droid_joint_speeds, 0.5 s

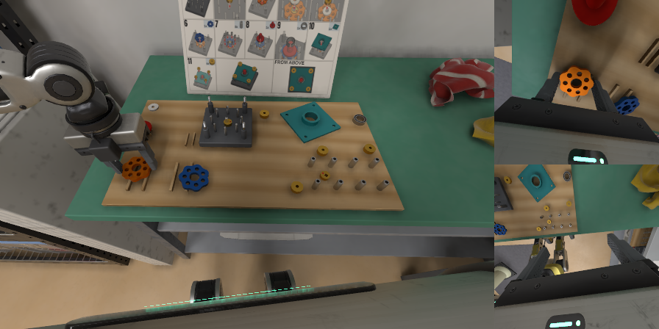R joints -3 120 35 105 -51 108 -148, 313 -344 332, 0 0 -100, 0 -100 0, 110. L joints 94 54 -103 119 87 -80 67, 376 202 30, 0 0 -100, 3 -100 0, 61. Torso joints 380. Base. Head -6 56. Camera 111 -8 391, 56 -6 -83, -11 -99 0

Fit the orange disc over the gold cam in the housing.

[0.00, 0.00, 0.00, 0.00, 0.00, 0.00, 0.00, 0.00, 0.14, -0.36, 0.09, -0.24, 0.22, -0.10, 0.59, 0.54, 0.000, 0.000, 0.000, 0.000, 0.00, 0.00]
